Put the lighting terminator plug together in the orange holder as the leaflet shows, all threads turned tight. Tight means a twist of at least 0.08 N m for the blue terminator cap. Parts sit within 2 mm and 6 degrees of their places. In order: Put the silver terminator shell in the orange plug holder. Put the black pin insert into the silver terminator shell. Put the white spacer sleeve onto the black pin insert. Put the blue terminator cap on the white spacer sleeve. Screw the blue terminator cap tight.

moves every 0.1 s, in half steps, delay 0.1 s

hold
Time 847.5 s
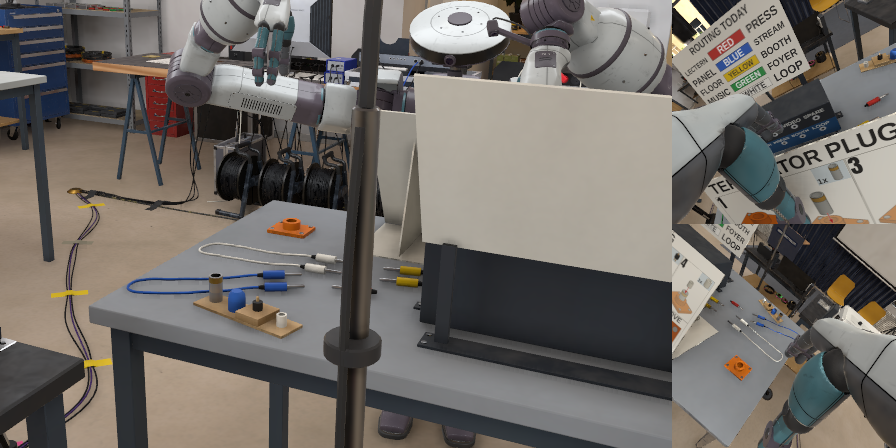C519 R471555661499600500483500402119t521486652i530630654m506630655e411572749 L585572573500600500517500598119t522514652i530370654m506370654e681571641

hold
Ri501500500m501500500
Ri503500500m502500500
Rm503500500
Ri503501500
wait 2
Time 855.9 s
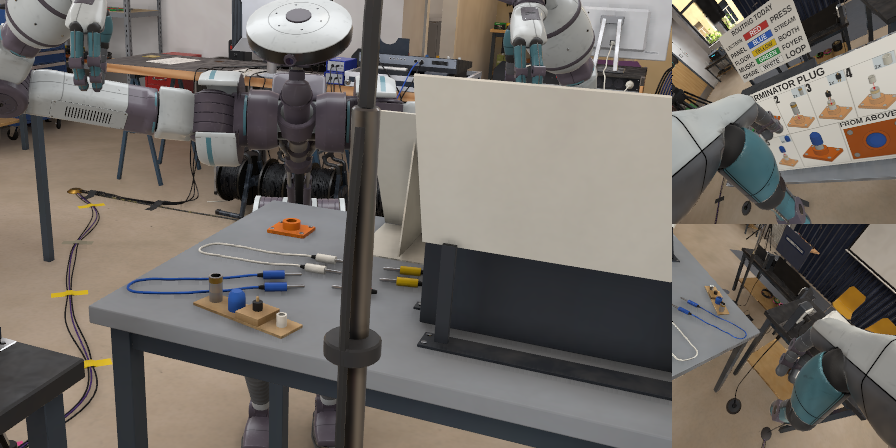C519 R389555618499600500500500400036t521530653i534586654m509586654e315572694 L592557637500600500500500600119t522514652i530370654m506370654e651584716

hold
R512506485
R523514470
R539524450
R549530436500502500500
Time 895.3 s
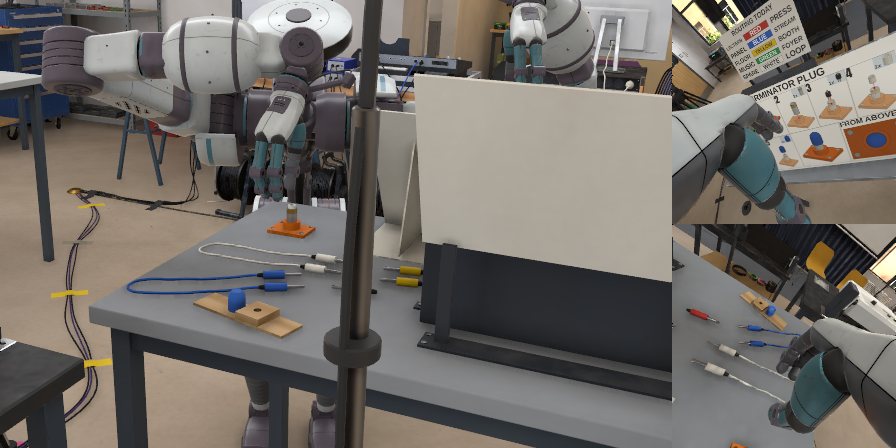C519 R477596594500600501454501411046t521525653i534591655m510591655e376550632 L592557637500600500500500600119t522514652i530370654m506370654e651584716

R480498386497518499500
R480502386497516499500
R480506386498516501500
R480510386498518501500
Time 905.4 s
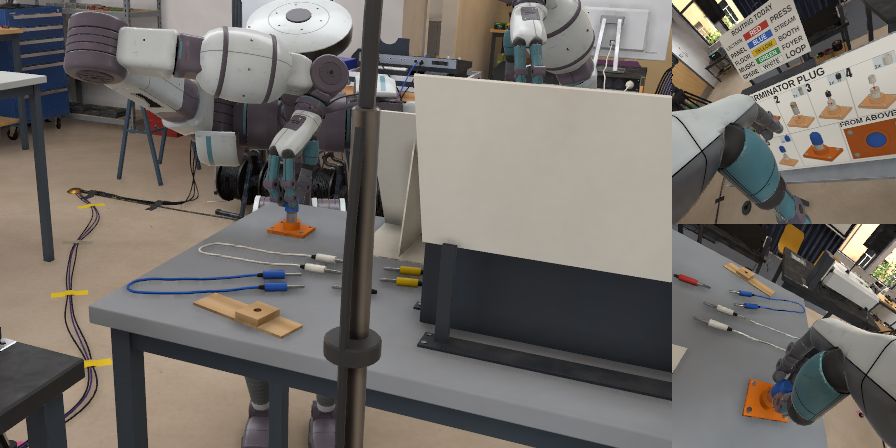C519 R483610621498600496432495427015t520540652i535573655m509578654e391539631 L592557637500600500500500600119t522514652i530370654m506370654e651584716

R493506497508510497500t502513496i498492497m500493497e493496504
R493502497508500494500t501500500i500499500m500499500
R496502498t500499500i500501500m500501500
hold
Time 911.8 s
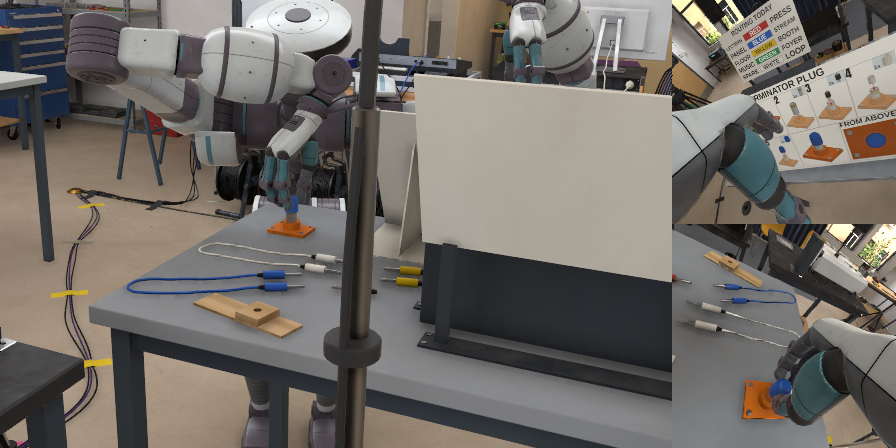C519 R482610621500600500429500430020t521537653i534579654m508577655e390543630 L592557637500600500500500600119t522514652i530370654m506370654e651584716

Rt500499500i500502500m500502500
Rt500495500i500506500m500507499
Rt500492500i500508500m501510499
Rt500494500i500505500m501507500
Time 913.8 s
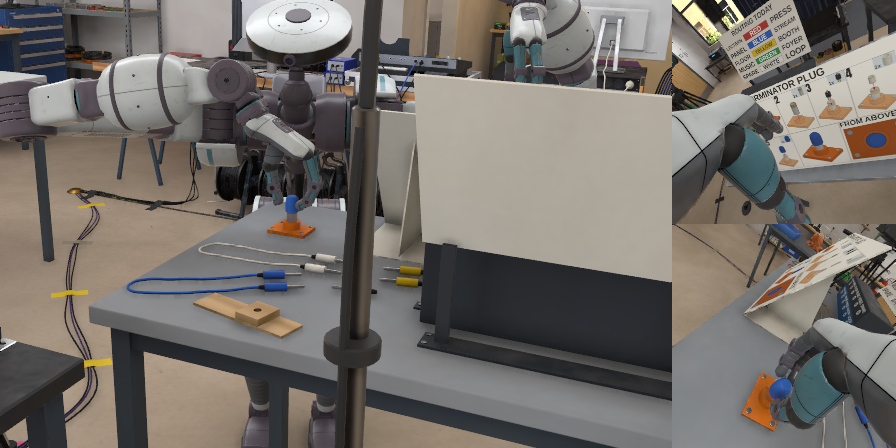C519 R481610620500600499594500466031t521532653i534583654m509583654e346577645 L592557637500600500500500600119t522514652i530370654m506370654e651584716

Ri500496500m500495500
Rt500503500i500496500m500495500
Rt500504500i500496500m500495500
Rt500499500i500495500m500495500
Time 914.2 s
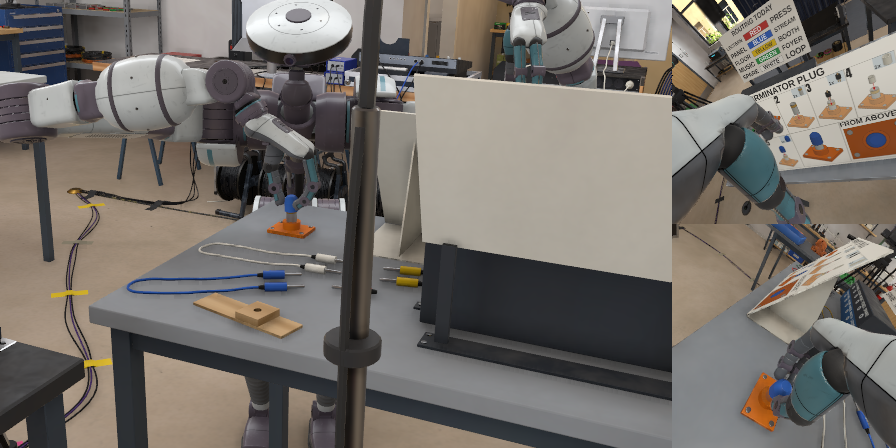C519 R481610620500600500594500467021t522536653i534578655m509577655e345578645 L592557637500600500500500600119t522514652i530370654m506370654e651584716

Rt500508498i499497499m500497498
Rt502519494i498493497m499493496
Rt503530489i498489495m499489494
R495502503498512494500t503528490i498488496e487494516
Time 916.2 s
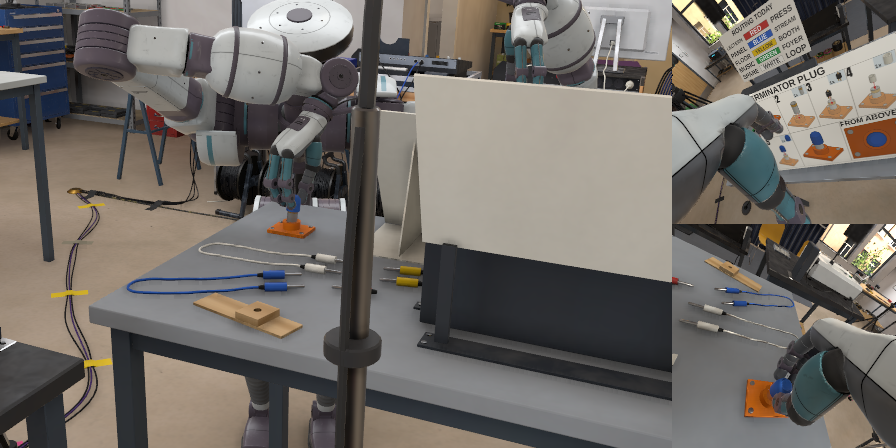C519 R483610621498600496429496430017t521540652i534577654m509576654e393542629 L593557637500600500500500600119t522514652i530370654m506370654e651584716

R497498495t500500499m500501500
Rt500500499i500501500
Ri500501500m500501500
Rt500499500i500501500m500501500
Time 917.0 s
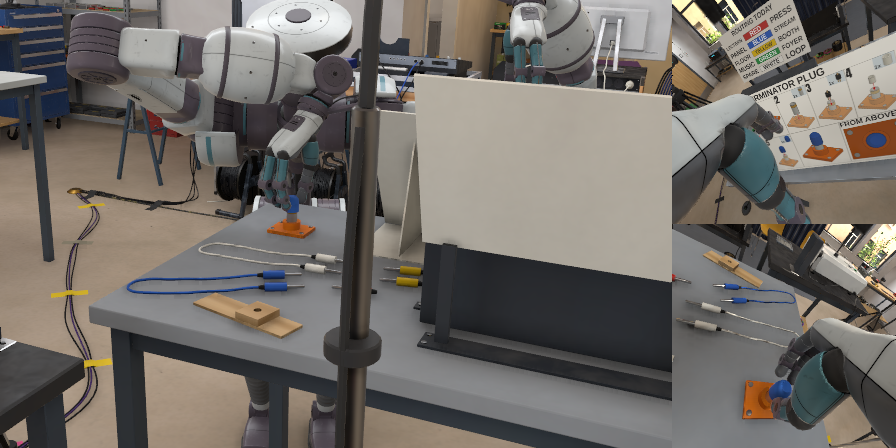C519 R482610621499600500429499430036t521530653i534586655m509587655e390543630 L592557637500600500500500600119t522514652i530370654m506370654e651584716

R500500500501476497500
R500500500501432497500e433524515
R497500502499398498500
R495500503499384498500i500499500e376556537
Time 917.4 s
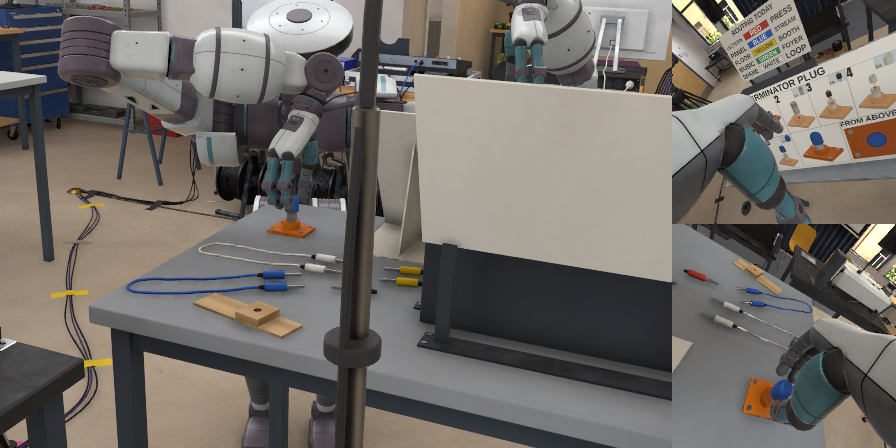C519 R482610620500600500451500413037t521529653i533587655m509587654e385545631 L593558637500600500500500600119t522514652i530370654m506370654e651584716

R496500501499384498500
R497500499498390497500e377572550
R497500499499396496500
R497500499499400496500
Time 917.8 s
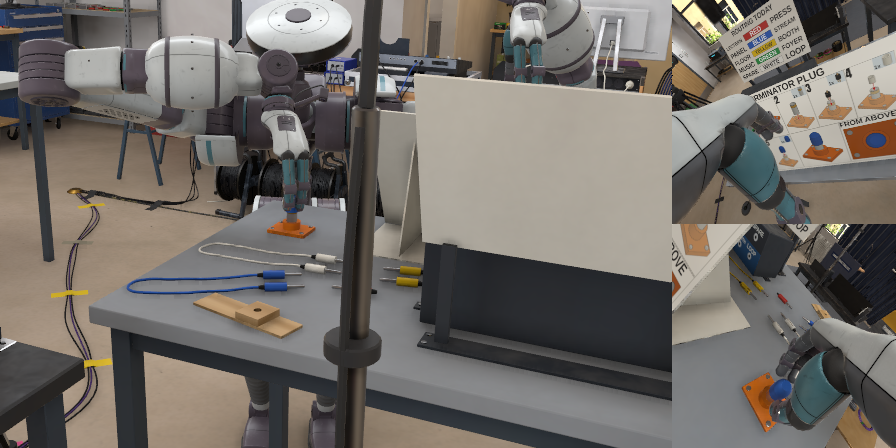C519 R482610621498600500526500403036t521529653i533586655m509586654e362557638 L592557637500600500500500600119t522514652i530370654m506370654e651584717

R498500497499404496500t500501500
R498502497499408496500e445564529
R498502497502410496500t501507499i500497500m500497500
R501500497502418496500t500502500i500498500m500498500
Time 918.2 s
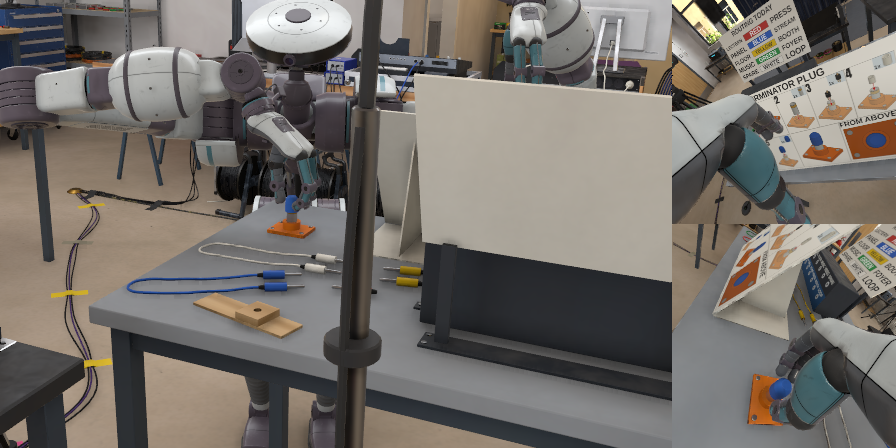C519 R481610620499600499579500439035t521530653i533586655m509586654e348570645 L592557637500600500500500600119t522514652i530370654m506370654e651584716

R501500497502446496500t500504500i500495500m500495500
Rt500503500i500495500m500495500
hold
Rt500503500i500495500m500495500
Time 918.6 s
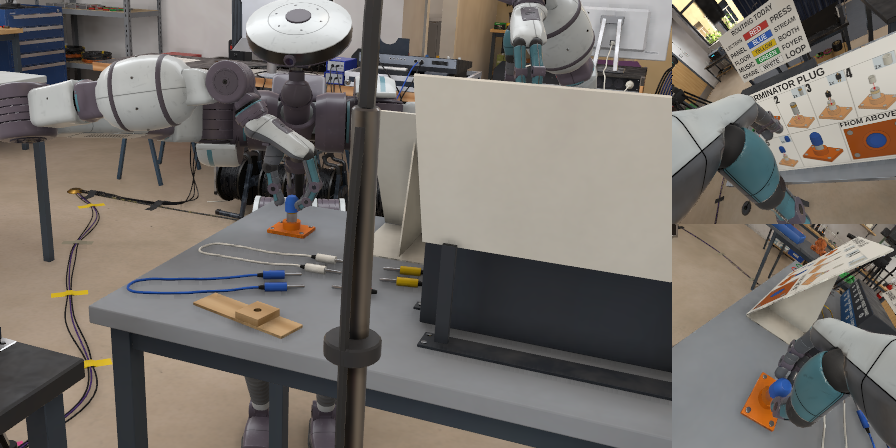C519 R481610620500600500594500467024t522536653i533580655m509580654e345578645 L592557637500600500500500600119t522514652i530370654m506370654e651584716

Rt500503500i500495500m500495500
Rt500499500i501500500m500495500
Ri500501500m500495500
Rt500508499i499495499m500498499
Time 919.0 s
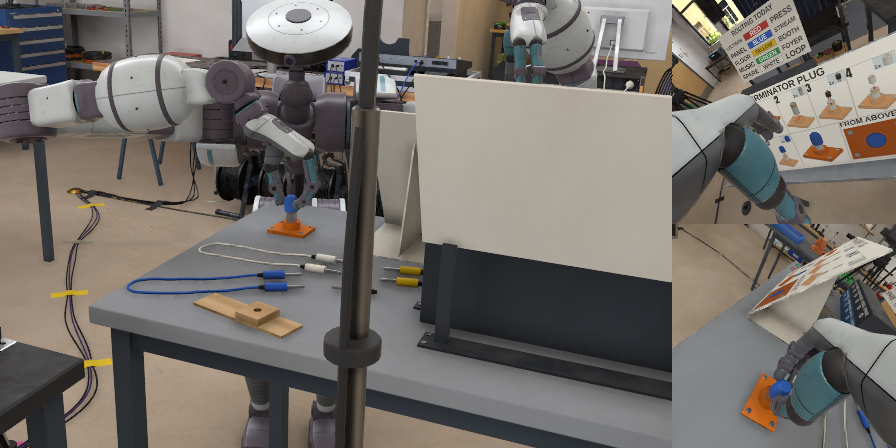C519 R481610620500600500594500467022t521535653i534578655m509576655e345578645 L592557637500600500500500600119t522514652i530370654m506370654e651584716

Rt502519495i498490497m499494497
R498502501499502498500t502520494i499490497
R493504504496514493500t502519494i499490497m499492496
R488506508495532489500t502519494i498488496e466498532
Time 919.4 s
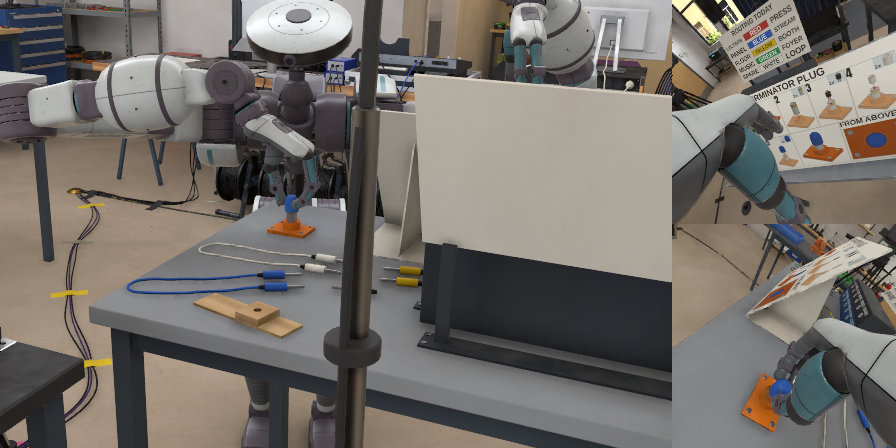C519 R481610620502600499593498464017t521539652i534577655m508575654e344578646 L592557637500600500500500600119t522514652i530370654m506370654e651584716

R488506511495554489500t502521494i498487496m500491496e477480530
R495506511497570495500t503523492i497485495m500489495e501480502
R501508512499580498500t503526491i497484495m500487495
R505508511500586500500t504525491i497483494m499486494
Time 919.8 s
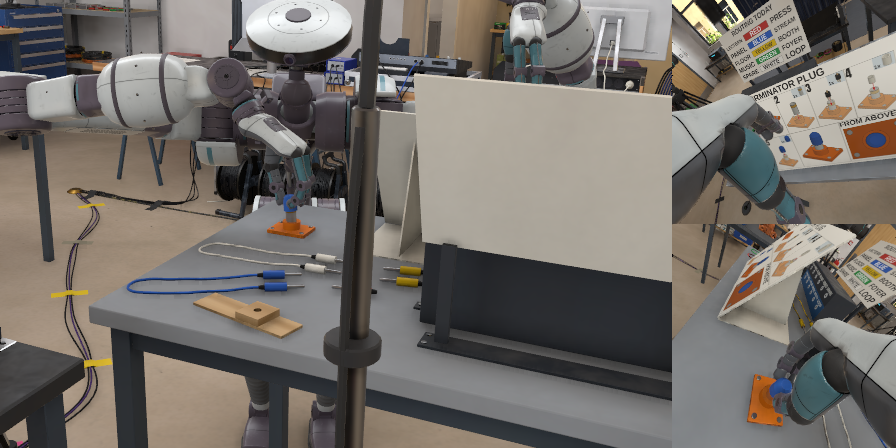C519 R480610621506600494574492433017t520540652i534578655m509576654e342575649 L592557637500600500500500600119t522514652i530370654m506370654e651584716

R507506510501590502500
R508506509502596503500e613422432
R512506507501602504500e636414426
R512506504501606504500e658416431
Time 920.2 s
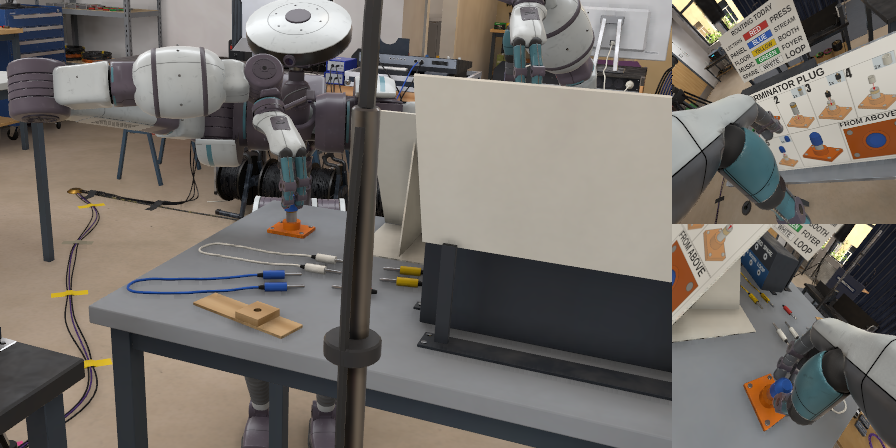C519 R481610622504600492519492402016t520540652i534577655m508576654e355566639 L592557637500600500500500600119t522514652i530370654m506370654e651584716

R513506501502608506500e662434436
R513506498503610505500t504525491i497485495m500487495e655430455
R512506497503608505500e640408484
R504504495506576501500e580426505
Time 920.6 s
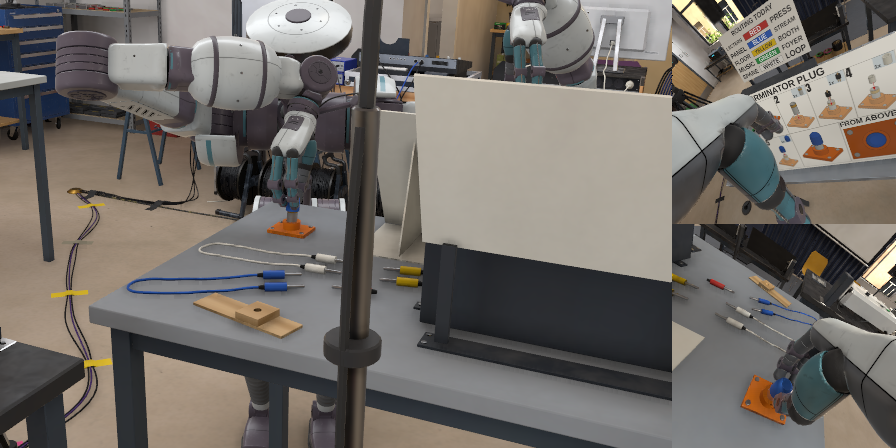C519 R483610622497600493441493420016t520540652i534577655m508576654e390546628 L592557637500600500500500600119t522514652i530370654m506370654e651584716

R497502492509536496500t504522493i498487496m500489496
R491502489512508492500t502509497i499494498m500495498
R492500491t500500499i500501500m499500500
R497498495505500497500t500499500m500501500
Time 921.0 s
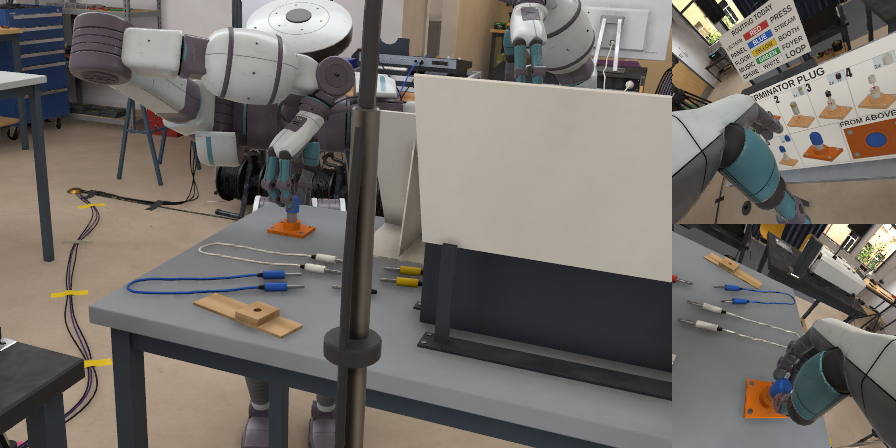C519 R482610621499600499429499429017t520539652i535577655m509576654e391543629 L592557637500600500500500600119t522514652i530370654m506370654e651584716

Ri500501500
Ri500501500m500501500
Rt500499500i500502500m500502500
Rt500494500i499507500m500507500
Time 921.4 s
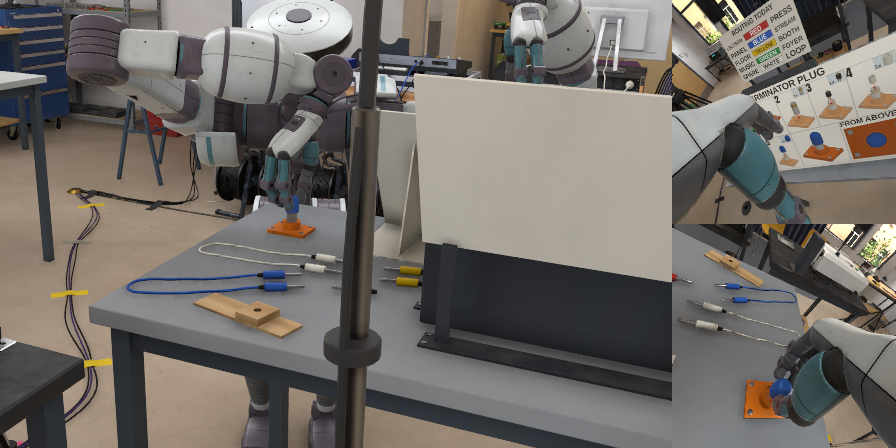C519 R482610620500600500429500430021t520537653i535580655m508578654e389544629 L592557637500600500500500600119t522514652i530370654m506370654e651584716

Rt501491500i499508499m500509499
Rt501493501i499505500m500506500
Rt501497500
R500500500500484500500t501500500
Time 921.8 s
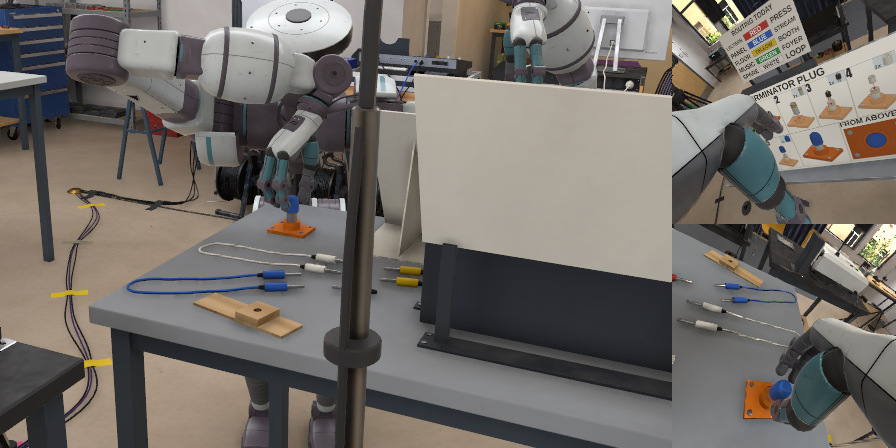C519 R482610620500600500429500430037t520529653i534587655m508586654e389544629 L592557637500600500500500600119t522514652i530370654m506370654e651584716

R498500501500442500500i500499500m501500500e450514514
R498500501499404498500
R495500503499384498500e378550538
R495500503498384497500
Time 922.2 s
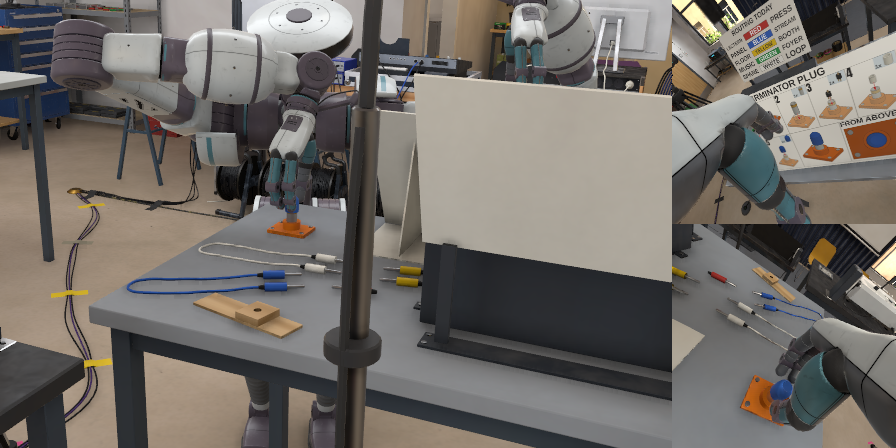C519 R482610620499600501466500406036t521530653i534586655m509586654e381547631 L592557637500600500500500600119t522514652i530370654m506370654e651584716

R497500499498390497500e373572548
R499500498499396496500
R499500498499402496500
R497500499501406494500e424572541
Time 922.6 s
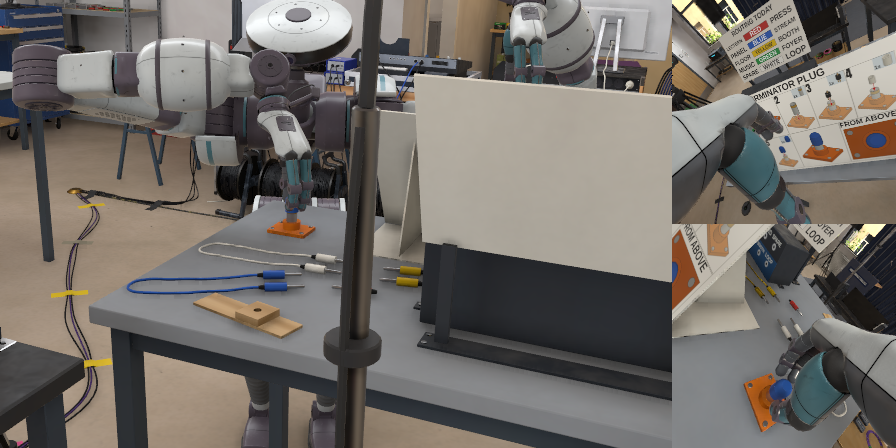C519 R482610621498600500546501411036t521530653i534586655m509586654e354563641 L592557637500600500500500600119t522514652i530370654m506370654e651584717

R498500497501410494500t500502501i500497500m500498501
R498500497501412497500t500503500m500499500
R499502496501414497500t500500501i500499500
R501502497502436496500t500502500i500497500m500497500
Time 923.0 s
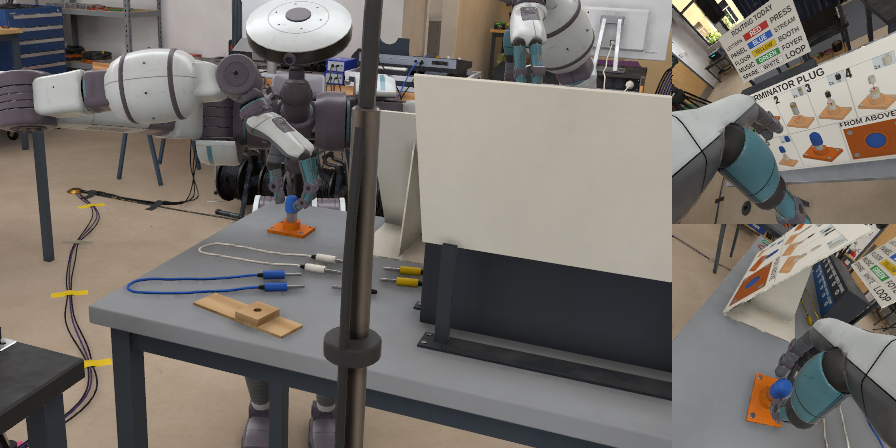C519 R481610620498600499585501448032t521532653i534584655m509585655e347572645 L592557637500600500500500600119t522514652i530370654m506370654e651584717

R501500497t500505500i500494500m500495500
Re498502501
Rt500505500i500494500m500495500
R501500502500500500500t500504500i500494500m500495500
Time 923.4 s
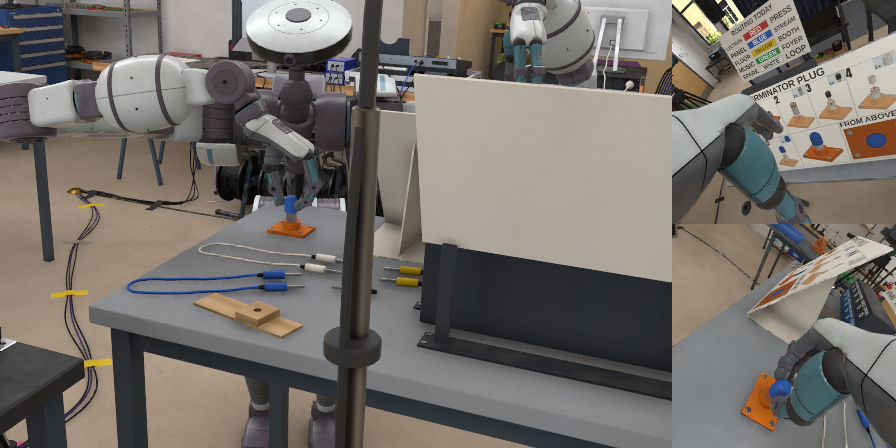C519 R481610620500600500594500467024t521536653i534579655m509580654e346578645 L592557637500600500500500600119t522514652i530370654m506370654e651584717

Rt500499500i500499500m500495500
Rm500495500
Rt501505499i499495499m500499500
Rt502518495i498490497m499495497
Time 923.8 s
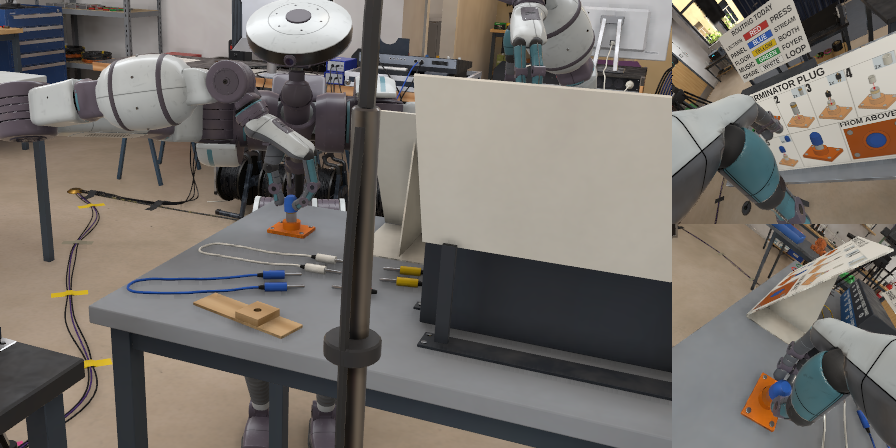C519 R481610620500600500594500467022t521534654i534577655m509575655e346577645 L592557637500600500500500600119t522514652i530370654m506370654e651584716

Rt502525493i498487496m499492496
R495504503498510494500
R488506508495526489500i498487496
R487506509494548487500t504522493m500491496
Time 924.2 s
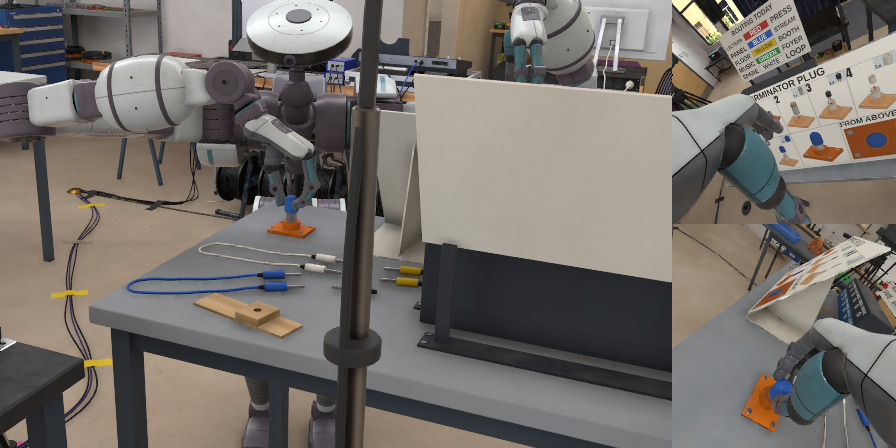C519 R481610621503600498591496460017t520538653i534576655m509575654e343578647 L592557637500600500500500600119t522514652i530370654m506370654e651584716

R493506512496566493500t505525492i497485495m499489495
R499508510498578497500t505528490i497483494m499487494
R504508509500584500500
R506506508501588502500
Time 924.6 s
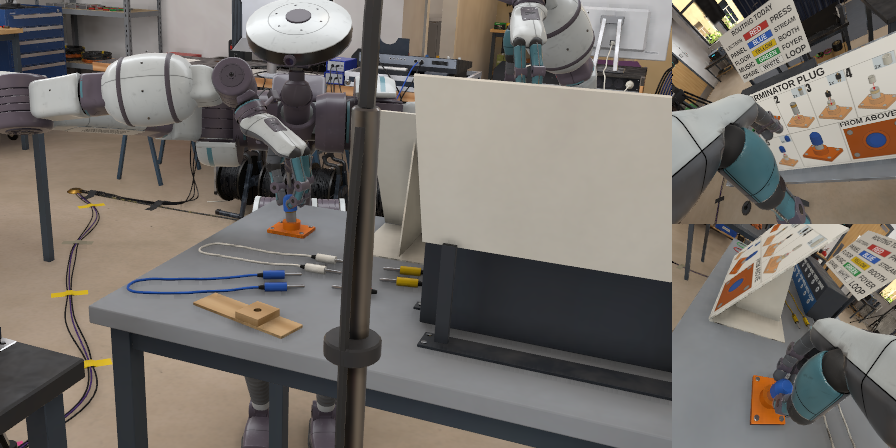C519 R480610622506600494566491426016t519539653i534576655m508576654e343574648 L592557637500600500500500600119t522514652i530370654m506370654e651584716

R507506507501594504500
R509506506501600504500
R512506504501606504500e650420426
R514506503501608504500e660424434
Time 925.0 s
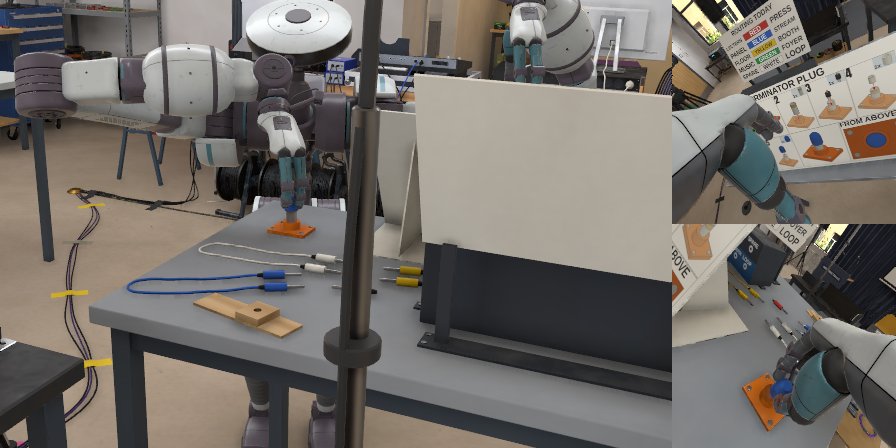C519 R481610622503600492507491401016t519539653i535576655m509576654e360563637 L592557637500600500500500600119t522514652i530370654m506370654e651584716

R513506501502610506500e658434445
R511506498502610506500t506527491i496482494e648410476
R506506494505588504500e601416500
R499502491511548498500e533456509
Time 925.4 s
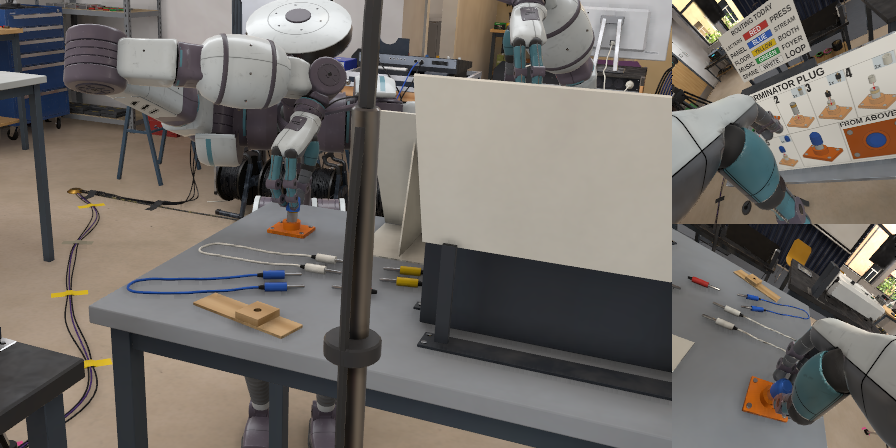C519 R483610622496600493438492422016t520539653i534576655m508576654e388548628 L592557637500600500500500600119t522514652i530370654m506370654e651584716

R492502491512516492500t503514496i498491497m500493498
R490500492509502492500t499500500i501500500m500499500
R495498496505500497500m500501500
Rt500500499i500501500
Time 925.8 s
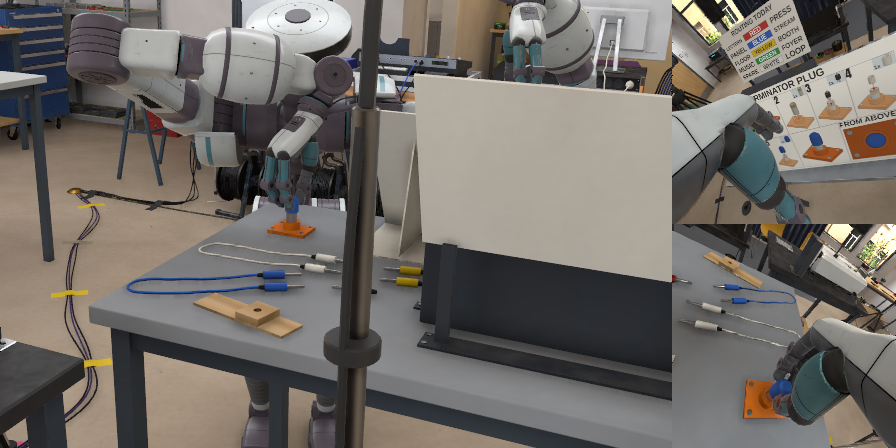C519 R482610621500600499429500429019t519537653i535577655m509576654e390543629 L592557637500600500500500600119t522514652i530370654m506370654e651584716

Rt500500499m500501499
Ri499501500m500501500
R497500499t501496500i500505499m500505500
Rt502492500i499511498m500510500
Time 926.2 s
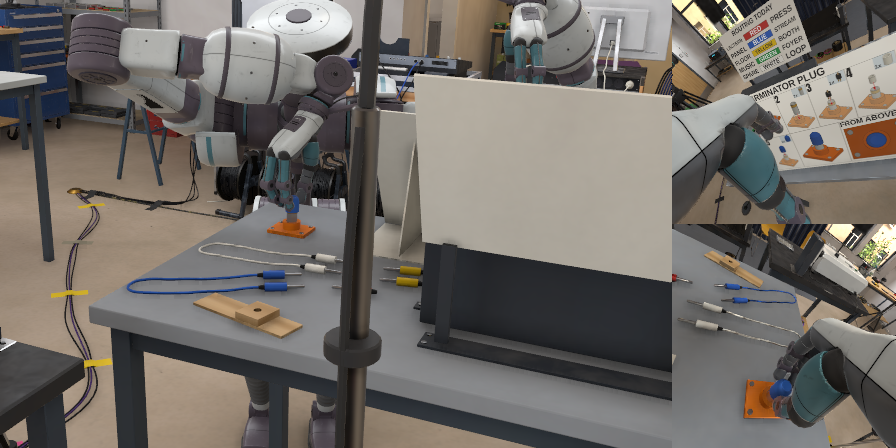C519 R482610621500600500429500430022t519536652i534579656m508578654e390544629 L592557637500600500500500600119t522514652i530370654m506370654e651584716

Ri499509499
Rt501496500i500504500m500504500
R500500500500476500500t501500501
R500500500502432499500e436520516
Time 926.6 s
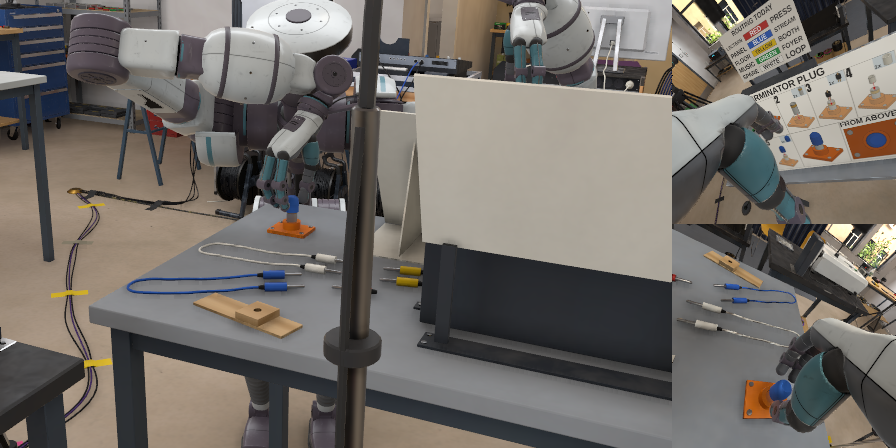C519 R482610620500600500433499426037t521529653i534587654m509587654e389544630 L592557637500600500500500600119t522514652i530370654m506370654e651584716

R498500501501398497500i500499500
R494500502499384498500e371556538
R494500502498386497500
R497500499498390497500e376576549
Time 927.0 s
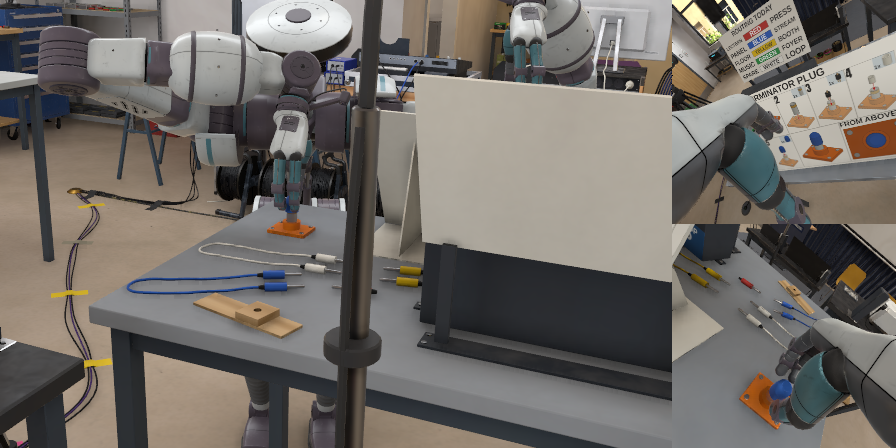C519 R482610621499600500489500401036t521530654i534586654m509586654e374550634 L592557637500600500500500600119t522514652i530370654m506370654e651584716

R500500500499396496500
R499500498499402496500
R497500499501406494500t500501499m501501500e424570541
R496500498499410496500t500502499i500497500m501498500
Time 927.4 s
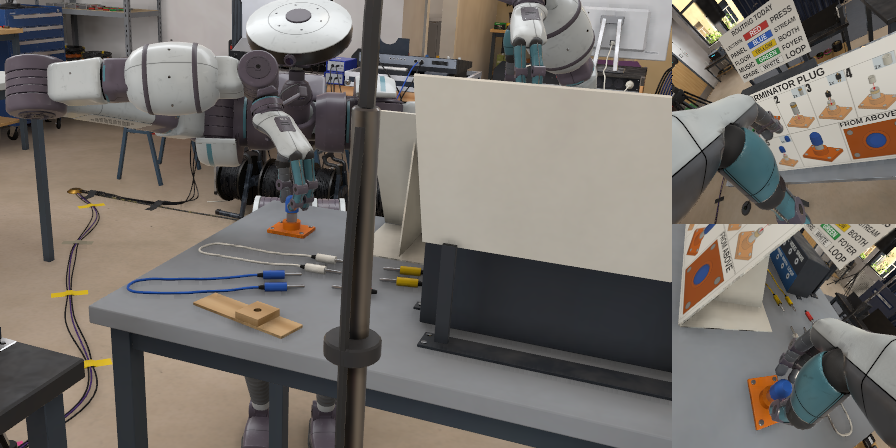C519 R482610620498600499556500417036t521530654i534586654m509586654e353564642 L592557637500600500500500600119t522514652i530370654m506370654e651584716

R498500497501412497500t500504499i499499500m500499500
R499502496501418497500t500500501m500500501
R502502496502444496500t500502500i500497500m500498500
R502502499502474496500t500503500i500496500m500496500
